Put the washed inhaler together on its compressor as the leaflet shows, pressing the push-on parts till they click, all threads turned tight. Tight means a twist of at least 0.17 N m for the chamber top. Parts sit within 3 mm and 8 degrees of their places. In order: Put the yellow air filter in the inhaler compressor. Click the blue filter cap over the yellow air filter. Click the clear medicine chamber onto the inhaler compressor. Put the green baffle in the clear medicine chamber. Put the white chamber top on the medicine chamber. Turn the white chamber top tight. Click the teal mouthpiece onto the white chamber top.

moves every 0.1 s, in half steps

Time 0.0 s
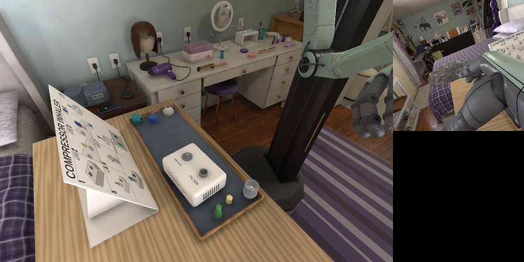C542 R591552308493552415401487500115t519487648i527625649m505626650r484626645e613579429

R500502500
Rm500498500
Ri497500500m500477498r500488501
Ri495500500m501448482r500451492
Ri493500499m502435455r502429465
Rm502451449r503438437
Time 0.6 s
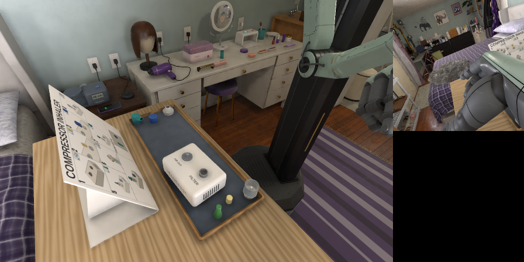C542 R590552308493552415401487500087t519487648i521623649m506564620r484564626e613579429

Rm502478463r503470443
hold
Rm501498492r500500491
Ri499500500m500500494r500500498
R495508503t500503501i500497500
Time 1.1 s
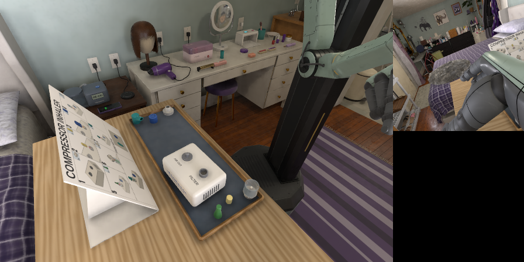C542 R590552308493552415401487500080t520487647i520620650m508552591r486548580e613579429

R483518506502498500500t500507501i500494500
R469528509508490498500t500510501i500491500
R460536513514482499500t500511501i500491500
R448544515520474500500t500511500i500490500
R442552517527468500500t500511500i500489500
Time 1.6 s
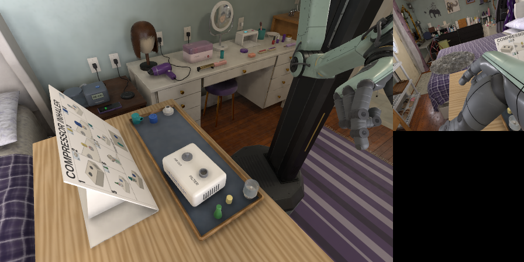C542 R580561311507563422402489483058t520502649i520606650m508553590r486548580e607582435

R438554516529462504500t500510500i500489500
R434558516532458505500t500510500i500489500
R432560517532458507500t500510500i500489500
R434560516531458512500t500509500i500489500
R434560516530460514500t500509500i500489500
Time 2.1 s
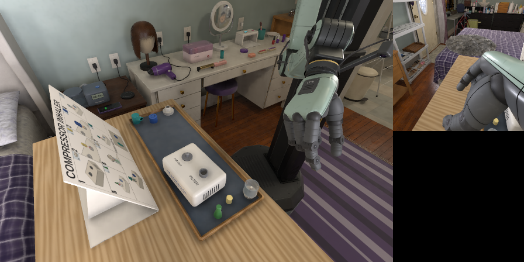C542 R565577316525582448415493447037t520516649i520591650m508553590r486548580e595581435

R436560516530460516500t500510500i500495500
R438562516529460520500t500510500i500494500
R438562516526460523500t500506500i500498500
R438562518524460524500t500508498i501487497m500500498r500500498
R440560517522462524500t500501500i500498500m500499500r501500500
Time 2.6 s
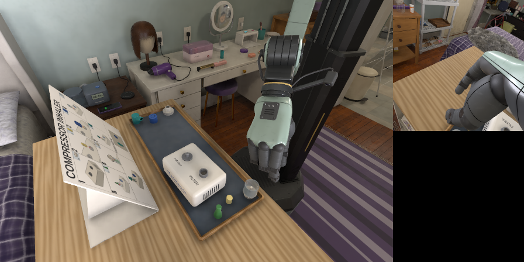C542 R546596323521596484446498416017t520529648i521578649m508552589r486548579e584577431

R446556516518464525500t500503500m500500501
R452552515516468525500t501509499i501494499m500500499r500500499
R456548516511472524500t502522494i503480494m500500496r500500496
R460544515509476521500t500499500i500502500m500501500r499500500
R464540514505484513500i498510502m500500502r500500502
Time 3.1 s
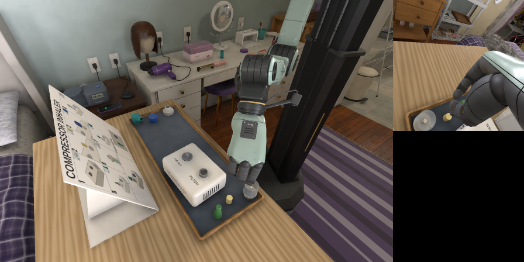C542 R533609327503600499472500404003t521540647i522572648m508552588r487548578e579575429

R468536511502490508500
R473530510501496504500t499495501
R481522506
R489514505
hold
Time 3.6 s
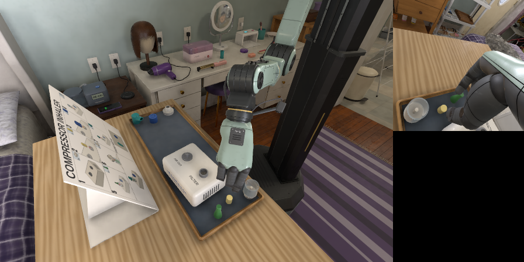C542 R527615329500600500475500403017t519530649i520581650m508552590r487548580e577575430

hold
R500502500
R498512498
R495526497
R493540495
R491548496
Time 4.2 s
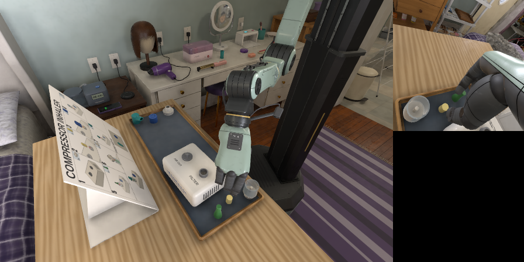C542 R526620329500600500474500403017t519530649i520581650m508552590r487548580e577575430

R493550497
R498550498
R500544498
R500536500
R500524500
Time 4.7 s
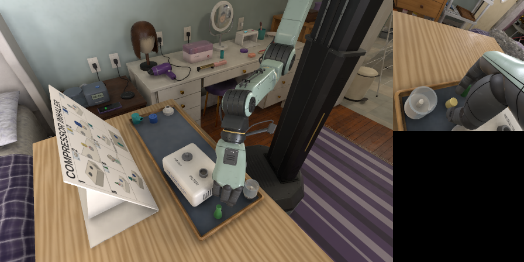C542 R525631328501600500474500403017t519530649i520581650m508552590r487548580e576575430

R500518500
R500510500
hold
hold
R498504500
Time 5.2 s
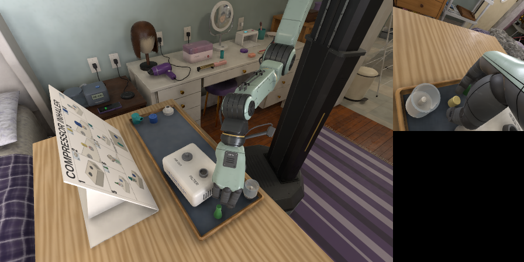C542 R525634328500600500474500403017t519530649i520581650m508552590r487548580e576575430

R496506501t500502500i500499500
R496506501t500505500i500495500
Rt500509500i501492500
Rt500511500i501489500
Rt500502499i500497499r500500499
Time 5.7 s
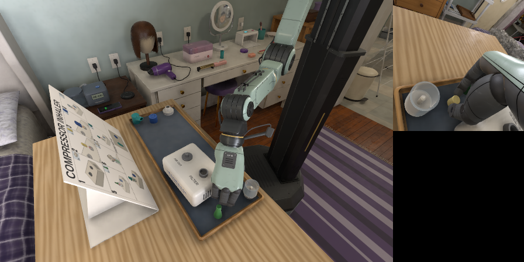C542 R525634328500600500474500403006t519538649i521574650m508552590r487548580e576575430

Rt501507498i501493498m500500497r500500497
Rt501512496i502488496m500500496r500500496
Rt501515496i502487496
R500500500t501513496m500500496r500500496
R500486500t501514496i502487496m500500496
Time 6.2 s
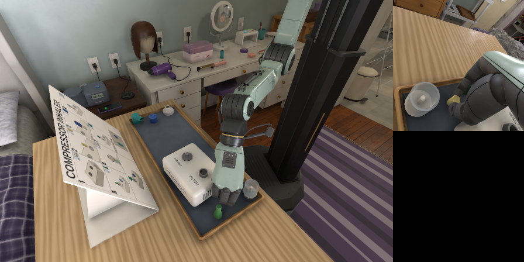C542 R525634328500600500474500403003t519540648i521572650m508553585r487548575e576575430

R500470500t502513496m500500496r500500497
R497454503500510500500m500500496r500501497
R491442506500524500500
R483434514500538500500m500500496r500501497
R474430520502548500500
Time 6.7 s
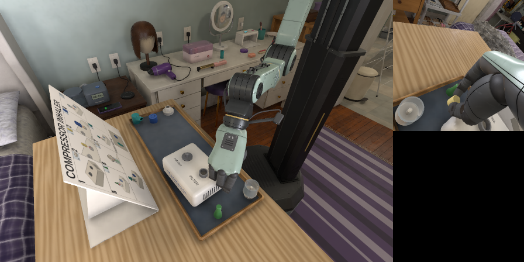C542 R522618331500600499454499411003t520540648i521572650m508553579r487550570e578576431

R461442527502552500500m500500497r500501497
R452460533500550500500m500501498
R450482535502544500500
R452498535502536502500m500501499r499502499
R457504530502528502500
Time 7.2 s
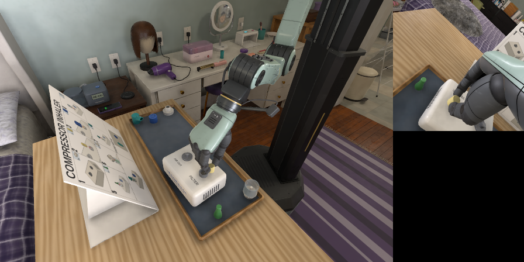C542 R511611339500600499424500435003t520540648i521572650m508554576r487551568e577576431

R465506526502520500500
R472506520500510500500
R481506514
R490504508500500502500
hold
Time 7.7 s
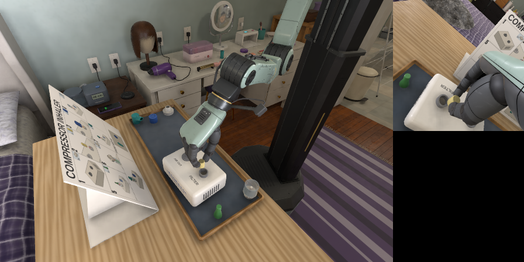C542 R504611344500600500418500442003t520540648i521572650m508554576r486552567e576576432

hold
hold
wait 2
R498504500
hold
hold
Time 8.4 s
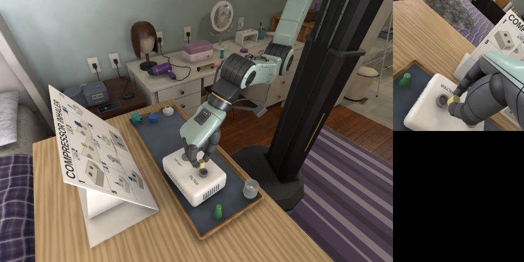C542 R504612344500600500418500442003t520540648i521572650m508554576r486552567e576576432

hold
R506502490
R511502483
R509506486
R506508490
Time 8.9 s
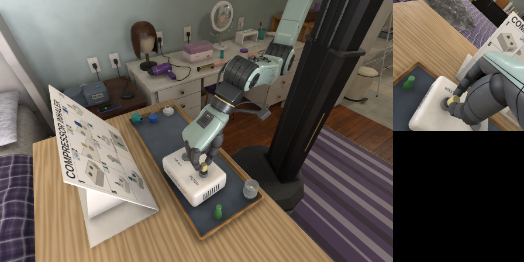C542 R506612341500600500418500442003t520540648i521572650m508554576r486552567e576575431

hold
R500504500
hold
hold
hold
R500506500
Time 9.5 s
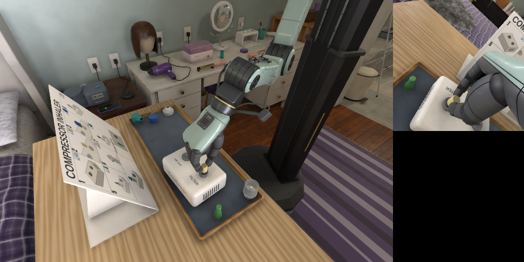C542 R506613341500600500418500442003t520540648i521572650m508554576r486552567e576575431

R500510500
R500512500
R500512500
R500512500
R500510500
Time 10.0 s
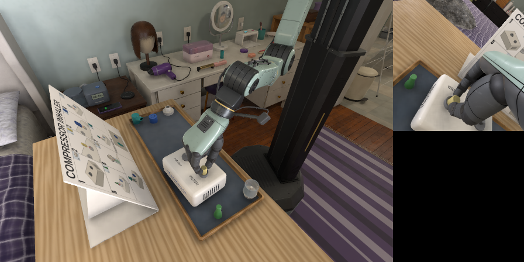C542 R506615341500600500418500442003t520541648i521572650m508554576r486552567e576575431

R500512500
R500512500
hold
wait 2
Rt501506498i501493498
Rt500499500i500499500
